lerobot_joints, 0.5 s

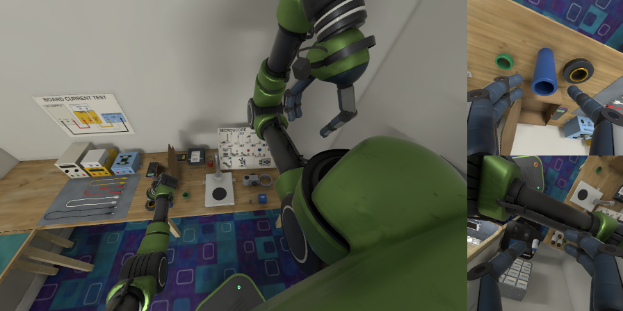R joints 29 79 128 20 115 -14, 233 -342 1508, 0 0 -100, 100 0 0, 55, tips 0 -37 145, 12 35 147, -12 35 147. L joints -27 33 54 -44 -81 -66, 688 4 886, 33 -9 -94, 26 97 0, 66, tips 0 42 145, 12 -41 146, -12 -41 146. Torso joints 702. Base. Camera 99 -49 1707, 55 -40 -73, -59 -81 0
{"right_j1.pos": 28.5, "right_j2.pos": 79.3, "right_j3.pos": 128.4, "right_j4.pos": 19.8, "right_j5.pos": 114.5, "right_j6.pos": -14.0, "right_grip.pos": 44, "right_thumb_x.pos": 0.0, "right_thumb_y.pos": -36.9, "right_thumb_z.pos": 145.2, "right_index_x.pos": 11.5, "right_index_y.pos": 35.4, "right_index_z.pos": 146.7, "right_middle_x.pos": -11.5, "right_middle_y.pos": 35.4, "right_middle_z.pos": 146.7, "left_j1.pos": -27.2, "left_j2.pos": 33.3, "left_j3.pos": 54.0, "left_j4.pos": -43.9, "left_j5.pos": -81.2, "left_j6.pos": -65.7, "left_grip.pos": 52, "left_thumb_x.pos": 0.0, "left_thumb_y.pos": 42.1, "left_thumb_z.pos": 145.2, "left_index_x.pos": 11.5, "left_index_y.pos": -40.7, "left_index_z.pos": 146.5, "left_middle_x.pos": -11.5, "left_middle_y.pos": -40.7, "left_middle_z.pos": 146.5, "t1.pos": 701.6, "forward.pos": 0.0, "left.pos": 0.0, "turn_left.pos": 0.0}

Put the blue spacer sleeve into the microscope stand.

{"right_j1.pos": 28.5, "right_j2.pos": 79.4, "right_j3.pos": 128.4, "right_j4.pos": 19.8, "right_j5.pos": 114.4, "right_j6.pos": -14.1, "right_grip.pos": 44, "right_thumb_x.pos": 0.0, "right_thumb_y.pos": -37.2, "right_thumb_z.pos": 145.2, "right_index_x.pos": 11.5, "right_index_y.pos": 35.8, "right_index_z.pos": 146.7, "right_middle_x.pos": -11.5, "right_middle_y.pos": 35.8, "right_middle_z.pos": 146.7, "left_j1.pos": -27.0, "left_j2.pos": 36.2, "left_j3.pos": 44.8, "left_j4.pos": -44.8, "left_j5.pos": -75.9, "left_j6.pos": -61.5, "left_grip.pos": 53, "left_thumb_x.pos": 0.0, "left_thumb_y.pos": 42.4, "left_thumb_z.pos": 145.2, "left_index_x.pos": 11.5, "left_index_y.pos": -40.6, "left_index_z.pos": 146.5, "left_middle_x.pos": -11.5, "left_middle_y.pos": -40.6, "left_middle_z.pos": 146.5, "t1.pos": 701.6, "forward.pos": 0.0, "left.pos": 0.0, "turn_left.pos": 0.0}
